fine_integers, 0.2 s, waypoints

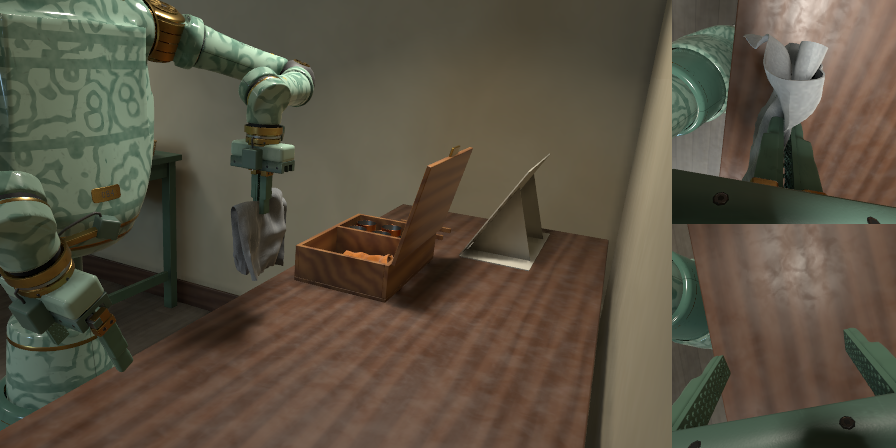R 365 -237 156, -2 44 -90, 100 -1 -3, 101. L 323 201 238, 0 -1 -100, 100 1 0, 4. Base. Camera 904 -685 516, -41 87 -28, 89 45 7
36530,-23742,15608,-19714,-19491,-4280,10101,32254,20054,23756,22048,22199,-100,363,0,0,0

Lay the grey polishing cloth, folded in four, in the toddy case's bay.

36472,-23619,15663,-19725,-19503,-4272,10101,32224,20173,23740,21950,22281,-108,0,-551,1478,0
